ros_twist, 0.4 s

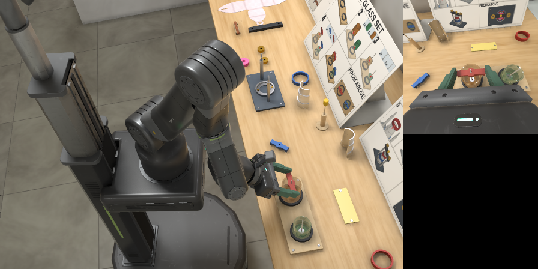R 422 -95 89, 77 14 -62, 18 -98 0, 67. Camera 332 -775 1226, -11 60 -79, 99 4 -11

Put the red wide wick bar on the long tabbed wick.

twist: {linear: {x: 0.000, y: 0.000, z: -0.003}, angular: {x: 0.00, y: 0.00, z: 0.00}}
gripper: {position: 0.057}
